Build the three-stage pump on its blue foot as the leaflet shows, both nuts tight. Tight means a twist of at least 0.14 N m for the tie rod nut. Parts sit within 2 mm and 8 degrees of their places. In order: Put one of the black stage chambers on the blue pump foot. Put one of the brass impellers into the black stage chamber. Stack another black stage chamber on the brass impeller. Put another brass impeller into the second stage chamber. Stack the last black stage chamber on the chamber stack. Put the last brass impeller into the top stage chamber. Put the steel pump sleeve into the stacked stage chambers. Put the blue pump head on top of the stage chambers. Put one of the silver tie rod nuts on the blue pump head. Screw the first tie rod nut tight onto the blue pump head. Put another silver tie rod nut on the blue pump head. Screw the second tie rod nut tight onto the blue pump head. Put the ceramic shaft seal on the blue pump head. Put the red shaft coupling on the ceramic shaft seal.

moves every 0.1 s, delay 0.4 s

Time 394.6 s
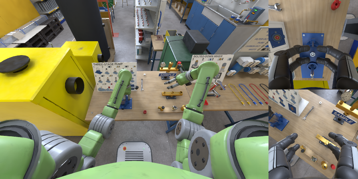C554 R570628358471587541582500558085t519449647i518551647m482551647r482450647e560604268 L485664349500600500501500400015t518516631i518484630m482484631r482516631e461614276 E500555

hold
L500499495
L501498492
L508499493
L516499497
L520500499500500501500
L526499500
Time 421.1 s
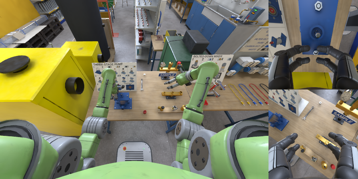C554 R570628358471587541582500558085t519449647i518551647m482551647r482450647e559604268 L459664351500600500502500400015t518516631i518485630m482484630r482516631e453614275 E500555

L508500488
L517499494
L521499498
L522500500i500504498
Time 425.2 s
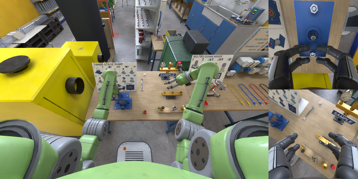C554 R570628358471587541582500558085t519449647i518551647m482551647r482450647e560604267 L461665348500600500502500400015t518516631i518484631m482484630r482516631e454616273 E500555

L491498506
L483499501
L479500498
L476500497
L484500492
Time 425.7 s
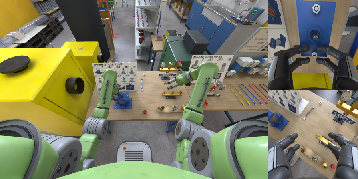C554 R570628358471587541582500558085t519449647i518551647m482551647r482450647e560604268 L460665350500600500502500400015t518516631i518484631m482484630r482516631e454615275 E500555

L495501485
L508500488
L518499494
L522498498e506501502
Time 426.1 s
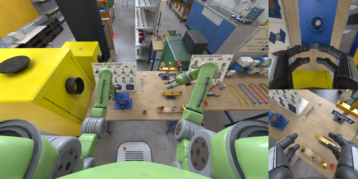C554 R570628358471587541582500558085t519449647i518551647m482551647r482450647e559604268 L452664351500600500502500400017t519517631i518484631m482484630r482516631e451615275 E500555

L522500499500501500500e506501504
L514501506i500505498e504499510
L503499514i500503499e502498516
L491499511i500501500
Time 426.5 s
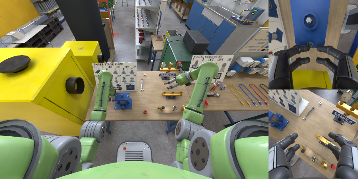C554 R570628358471587541582500558085t519449647i518551647m482551647r482450647e560604267 L455664346500600500502500400018t518516631i518481631m482484630r482516631e453616270 E500555

L482500504
L478500499
L477499497
L485499491
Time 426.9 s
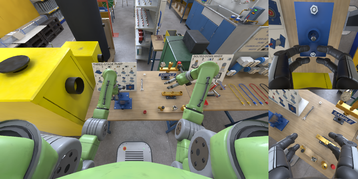C554 R570628358471587541582500558085t519449647i518551647m482551647r482450647e559604268 L460664350499600500501500400015t518516631i518484630m482484630r482516631e453615274 E500555

L496500485
L508501488
L517499494
L521499497
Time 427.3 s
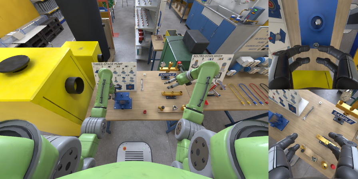C554 R570627358471587541582500558085t519449647i518551647m482551647r482450647e559604268 L453664351500600500501500400016t519517631i518484631m482484630r482516631e451615275 E500555

L522501500
L514501507i500506498
L503499513
L491499510i500501500
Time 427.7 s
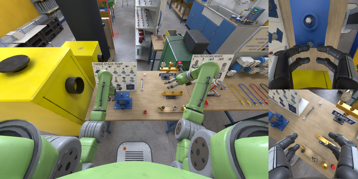C554 R570627358471587541582500558085t519449647i518551647m482551647r482450647e560604268 L455663346500600501502501400019t518516631i518481632m482484630r482516631e453615270 E500555

L482500503
L479500500
L478499498
L485499492
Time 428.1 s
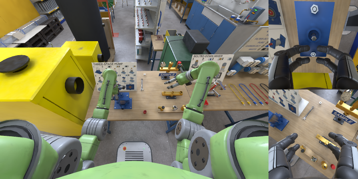C554 R570627358471587541582500558085t519449647i518551647m482551647r482450647e559604268 L460664350499600500501500400015t518516631i518484631m482484630r482516631e454614274 E500555

Re500499501 L496500485e499506487
L508500487
L517500494
L521499498
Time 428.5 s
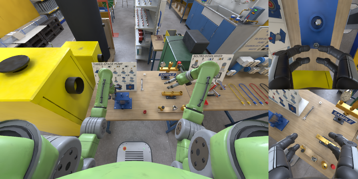C554 R570627358471587541582500558085t519449647i518551647m482551647r482450647e560604268 L453664351500600500501500400016t519517631i518484631m482484630r482516631e451614275 E500555

L522500499
L514500506i500505498
L503500513
L490499511
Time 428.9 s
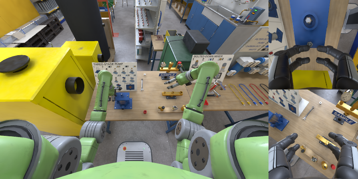C554 R570628358471587541582500558085t519449647i518551647m482551647r482450647e560604268 L455664347500600501502501400019t518516631i518481632m482484630r482516631e453616270 E500555

L482500503
L485500495
L490499490
L490499489
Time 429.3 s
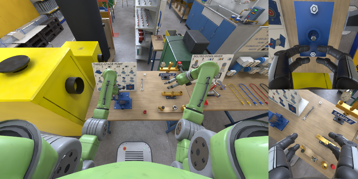C554 R570628358471587541582500558085t519449647i518551647m482551647r482450647e559604268 L460664350500600500501500400015t518516631i518484631m482484630r482516631e454615274 E500555

L488500489
L499500493
L513500498
L514499503
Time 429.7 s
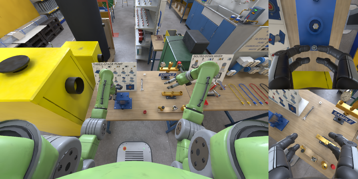C554 R570628358471587541582500558085t519449647i518551647m482551647r482450647e560604268 L455664349500600500501500400016t519516631i518484630m482484630r482516631e452615273 E500555

L514500507
L515500504
L516499501
L510499499
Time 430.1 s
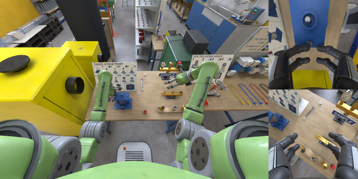C554 R570628358471587541582500558085t519449647i518551647m482551647r482450647e560604268 L454664346499600500502500400016t518516631i518484631m482484630r482516631e452615270 E500555

L503499499
hold
hold
hold
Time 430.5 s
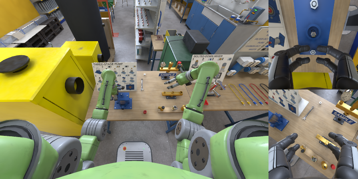C554 R570628358471587541582500558085t519449647i518551647m482551647r482450647e559604267 L460664348500600500501500400015t518516631i518484630m482484630r482516631e453615272 E500555

hold
hold
hold
hold
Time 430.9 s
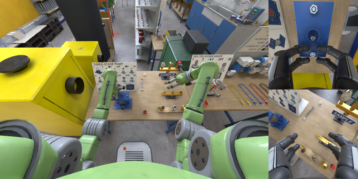C554 R570627358471587541582500558085t519449647i518551647m482551647r482450647e560604268 L461664349500600500501500400015t518516631i518484630m482484630r482516631e454615273 E500555

hold
hold
L499499503
L498499507
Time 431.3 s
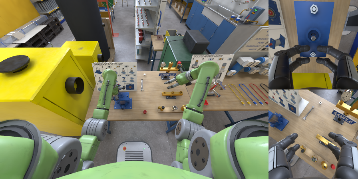C554 R570628358471587541582500558085t519449647i518551647m482551647r482450647e560604268 L461664349500600500501500400015t518516631i518484630m482484630r482516631e454615273 E500555

L490499505
L483500500
L486500494
L488500490
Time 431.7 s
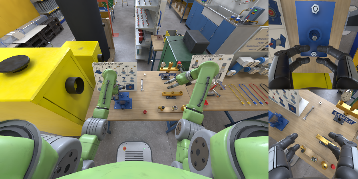C554 R570628358471587541582500558085t519449647i518551647m482551647r482450647e560604268 L461664350500600500501500400015t518516631i518484630m482484630r482516631e454615273 E500555

L488500489
L487500490
Re500499501 L499500493499500500500e500504497
L514499498
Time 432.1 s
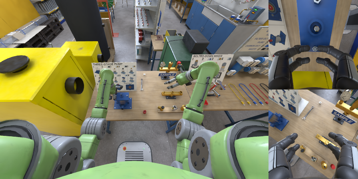C554 R570628358471587541582500558085t519449647i518551647m482551647r482450647e559604268 L455664349500600500501500400016t519517631i518484630m482484630r482516631e452614274 E500555

L514499503
L513500506i500501500
L513500504i500503499
L515499501
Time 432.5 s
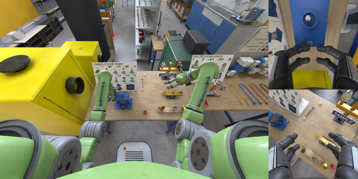C554 R570628358471587541582500558085t519449647i518551647m482551647r482450647e560604268 L454664346500600500502500400016t518516631i518484631m482484630r482516631e452616270 E500555

L510499499
hold
hold
L498500499
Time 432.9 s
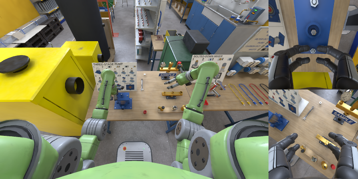C554 R570628358471587541582500558085t519449647i518551647m482551647r482450647e560604267 L459664348500600499501499400016t518516631i518484631m482484630r482516631e453615273 E500555

hold
hold
hold
L500499503
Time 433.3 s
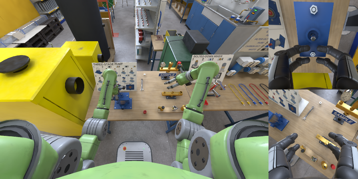C554 R570628358471587541582500558085t519449647i518551647m482551647r482450647e560604268 L461664349500600500501500400015t518516631i518484631m482484630r482516631e454615273 E500555

L498499507501500499500
L490499506
L483499501
L486500494
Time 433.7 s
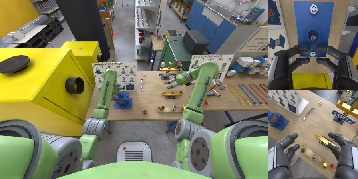C554 R570628358471587541582500558085t519449647i518551647m482551647r482450647e560604268 L461664349500600500501500400015t518516631i518484631m482484630r482516631e454615273 E500555

L487500490
L487500490
L487500489
L500500493
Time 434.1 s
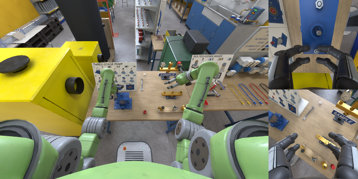C554 R570628358471587541582500558085t519449647i518551647m482551647r482450647e560604268 L458664351502600500501500400016t519517631i518484631m482484630r482516631e453615275 E500555

L514499498
L514499503
L513500506500500500500
L513499504
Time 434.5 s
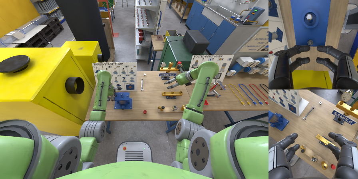C554 R570628358471587541582500558085t519449647i518551647m482551647r482450647e560604268 L453664346501600500501500400015t518516631i518484631m482484630r482516631e452616271 E500555

L514499501
L509499499
hold
hold
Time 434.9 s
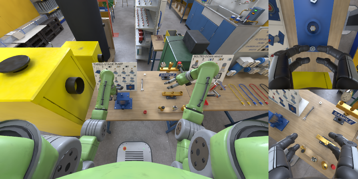C554 R570628358471587541582500558085t519449647i518551647m482551647r482450647e560604268 L457664348500600500502500400016t518516631i518483631m482484630r482516631e453615272 E500555

hold
hold
hold
L497500498500481500500t500503500i500497500m500497500r500503500
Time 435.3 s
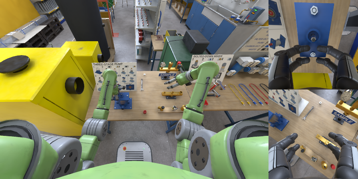C554 R570628358471587541582500558085t519449647i518551647m482551647r482450647e560604268 L461664349500600500502500400015t518516631i518484631m482484630r482516631e454615273 E500555

L494500497500461500500
L494500495500454499500e498495496
L495500493500454500500e498498494
L497500491500454500500
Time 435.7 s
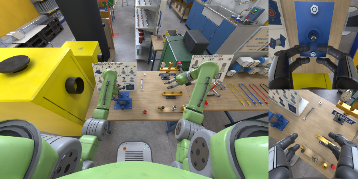C554 R570628358471587541582500558085t519449647i518551647m482551647r482450647e560604268 L461664349500600500502500400015t518516631i518484631m482484630r482516631e454615273 E500555

L499500490500457500500
L500500493500473500500
hold
L500500499500499500500
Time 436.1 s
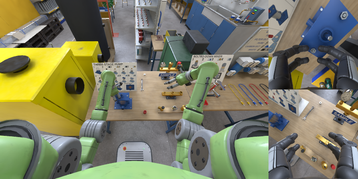C554 R570628358471587541582500558085t519449647i518551647m482551647r482450647e560604268 L459665347500600500560500420021t518519631i518482631m482482630r482519631e453613271 E500555

L499500500
Lt500496500i500503500m500502500r500497500
Lt500494500i500505500m500505500r500495500
Lt500494500
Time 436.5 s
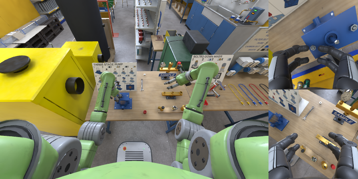C554 R570628358471587541582500558085t519449647i518551647m482551647r482450647e560604268 L459665345500600500587500451021t518519631i518482631m482481630r482518631e453612268 E500555

Li500505500m500505500r500495500
Lt500502500i500505500m500505500r500495500
Li500501500m500505500r500495500
Li500499500m500505500r500495500
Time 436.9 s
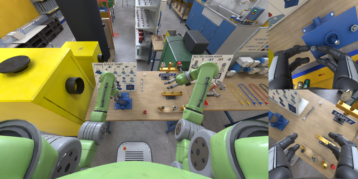C554 R570628358471587541582500558085t519449647i518551647m482551647r482450647e560604268 L458665345500600500587500451014t519514630i518485630m482484630r482515630e453612268 E500555

Lm500505500r500495500
Li500499500m500505500r500495500
Lt500499500i500501500m500501500r500499500
Lt500493497i500510495m500507495r500493495
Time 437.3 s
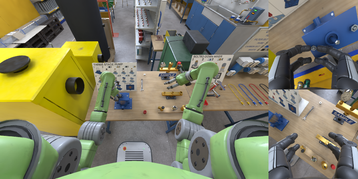C554 R570628358471587541582500558085t519449647i518551647m482551647r482450647e560604268 L458665345500600500587500451012t518515631i518487631m482490630r482510630e453612268 E500555

Lt500487493i500518489m500515488r500485488
Lt500485491i500522485m500520484r500480484
Lm500519486r500481486
Lt500485491i500523485m500520486r500481486
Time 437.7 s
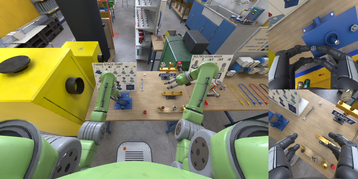C554 R570628358471587541582500558085t519449647i518551647m482551647r482450647e560604268 L458665345500600500587500451013t518515630i518486631m482493631r482507631e453612268 E500555

L500499499
hold
hold
L498500500500517500500
L496500502500533500500
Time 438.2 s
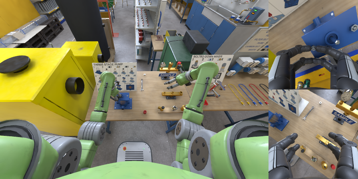C554 R570628358471587541582500558085t519449647i518551647m482551647r482450647e560604268 L458665345500600500587500451008t519512630i518488630m482495629r482505628e453612268 E500555

L496500503500539500500
L496500504500540500500
L497500504500540500500
L498500505500540500500
Re500500500 L499500505500540500500e500509508
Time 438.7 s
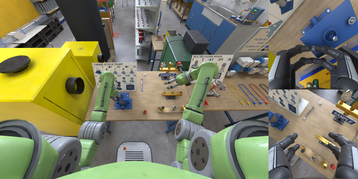C554 R570628358471587541582500558085t519449647i518551647m482551647r482450647e560604268 L458665345500600500578500437008t519512630i518488631m482495629r482505628e453613269 E500555

L500500505500540500500
L500500505500540500500
L501500505501539500500
L502500504501539500500
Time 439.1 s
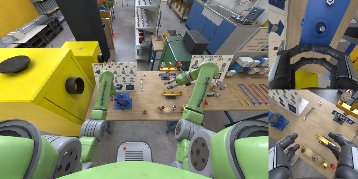C554 R570628358471587541582500558085t519449647i518551647m482551647r482450647e560604268 L456665348500600500522500402008t519512630i518488631m482495629r482505628e452615272 E500555

L503500504500540500500
L504499504500540500500
L504499503500537500500
L502499501501523500500
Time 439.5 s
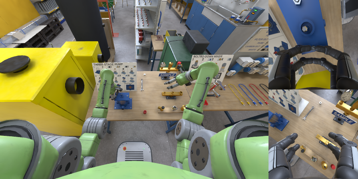C554 R570628358471587541582500558085t519449647i518551647m482551647r482450647e560604268 L457665350501600500463500407008t519512630i518488631m482495629r482505628e453617275 E500555

hold
L500499499500501500500
hold
hold
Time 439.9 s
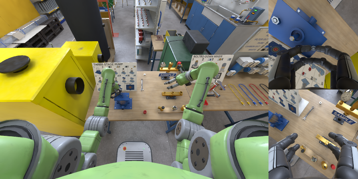C554 R570628358471587541582500558085t519449647i518551647m482551647r482450647e560604267 L458665352500600499418500443008t519512630i518488631m482495629r482505628e453619277 E500555

Lt500489493i500518488m500515490r500485490
Lt500496498i500507497m500506497r500494497
Lt500501500i500499500m500500501r500500501
Lt500502500m500499500r500501500
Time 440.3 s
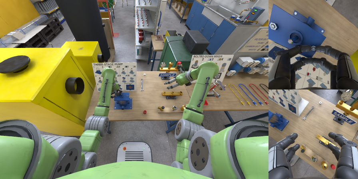C554 R570628358471587541582500558085t519449647i518551647m482551647r482450647e560604267 L459665353500600499414500449008t519512630i518488631m482495629r482505628e453619278 E500555

Lt500502500i500498500m500499499r500502499
Lt500503500i500498500m500498499r500502499
Lt500506500i500494500m500493500r500507500
Li500493500m500490501r500510501
Lt500502500i500495499m500491501
Lm500494501r500506501
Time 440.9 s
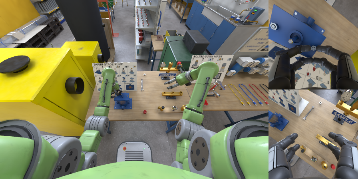C554 R570628358471587541582500558085t519449647i518551647m482551647r482450647e560604267 L459665353500600499414500449011t519514631i518487631m482493630r482507629e453619278 E500555

Li500500499
Li500501500
hold
hold
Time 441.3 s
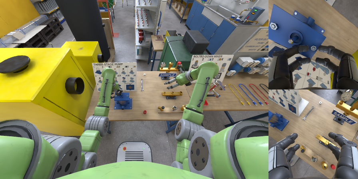C554 R570628358471587541582500558085t519449647i518551647m482551647r482450647e560604267 L459665353500600499414500449023t519519631i518481631m482485630r482515630e453619278 E500555

L497499497501481500500e499501497
L494499495501461500500
L494499493500454500500
L495499492500454500500
L497500492500454500500
